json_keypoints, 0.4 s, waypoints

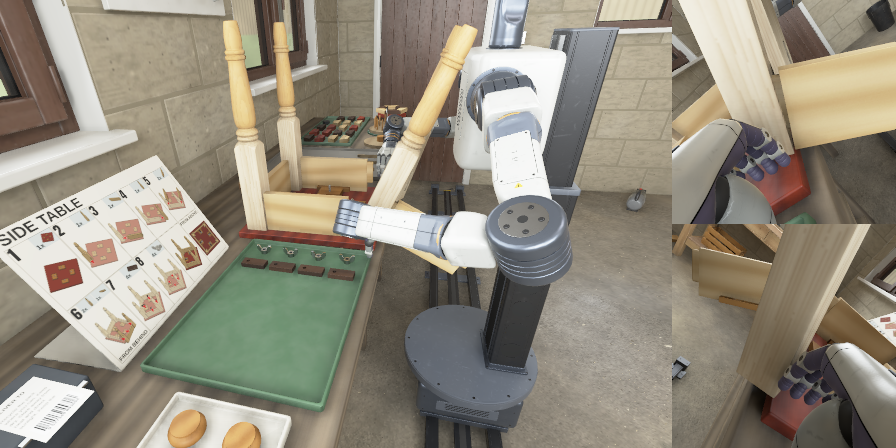R 319 -224 807, 0 34 -94, 0 94 34, 60, tips 15 10 124, 21 84 125, 4 84 125, -13 85 122, -27 87 109. L 326 228 808, -1 -34 -94, 0 94 -34, 60, tips 15 -9 124, 21 -84 125, 4 -85 125, -13 -85 121, -28 -87 109. Base. Camera 218 1009 1284, 22 -85 -47, -97 -23 -3
{"right": {"points": [319.1, -265.4, 919.5, 318.9, -261.7, 793.1, 318.9, -187.0, 820.3], "thumb": [15.4, 9.6, 124.4], "index": [20.8, 84.3, 125.3], "middle": [4.2, 84.0, 125.0], "ring": [-12.8, 85.2, 121.5], "little": [-27.2, 87.3, 109.1]}, "left": {"points": [326.7, 269.3, 920.3, 326.0, 265.8, 793.8, 326.1, 190.5, 821.3], "thumb": [14.8, -9.1, 124.5], "index": [21.1, -83.9, 125.4], "middle": [4.3, -84.7, 124.9], "ring": [-12.5, -84.8, 121.4], "little": [-27.9, -87.0, 109.1]}, "base": [0.0, 0.0, 0.000]}

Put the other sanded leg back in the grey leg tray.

{"right": {"points": [319.5, -265.5, 919.2, 319.3, -261.9, 792.8, 319.3, -186.9, 820.1], "index": [20.9, 84.2, 125.3], "middle": [4.1, 84.0, 125.1], "ring": [-12.7, 85.1, 121.5], "little": [-27.3, 87.3, 109.1]}, "left": {"points": [323.8, 293.8, 939.0, 319.8, 300.3, 810.2, 322.8, 210.5, 840.4], "thumb": [14.8, 2.9, 124.5], "index": [21.1, -96.4, 125.4], "middle": [4.3, -96.7, 125.4], "ring": [-12.5, -96.8, 121.4], "little": [-26.9, -94.5, 107.1]}, "base": [0.0, 0.1, 0.000]}
